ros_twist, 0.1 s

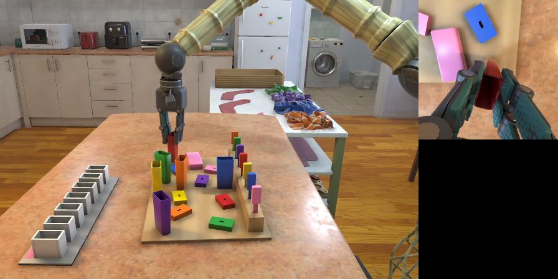R 734 -504 92, 0 0 -100, 83 -56 0, 23. Base. Camera 1000 503 454, -34 -88 -34, -94 35 1

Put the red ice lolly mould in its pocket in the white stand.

twist: {linear: {x: 0.104, y: 0.019, z: 0.050}, angular: {x: -0.06, y: 0.05, z: -0.62}}
gripper: {position: 0.021}
cmd_vel: {linear: {x: 0.000, y: 0.000}, angular: {z: 0.00}}
